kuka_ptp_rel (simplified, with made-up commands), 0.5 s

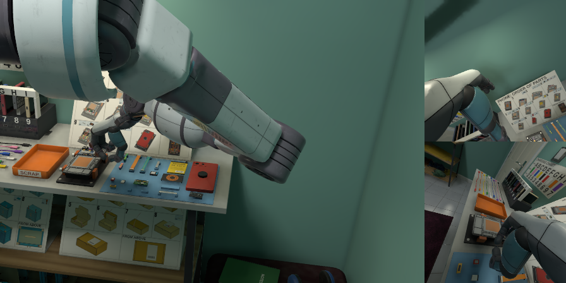R joints 46 43 -56 105 58 -55 -14, 591 -85 52, 2 -2 -100, 48 88 -1, 0, tips 24 43 134, 27 73 135, 9 54 93. L joints 88 23 -55 101 47 -105 58, 726 -4 509, 0 0 -100, -100 0 0, 119, tips 22 14 152, 30 -130 154, 6 -130 154. Torso joints 553. Camera -634 -375 707, 91 -1 -42, 2 -100 7

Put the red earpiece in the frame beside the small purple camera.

R: PTP_REL {A1 0.56, A2 1.58, A3 -1.94, A4 -3.29, A5 13.52, A6 -1.02, A7 -22.24}
R: GRIP(0.2)
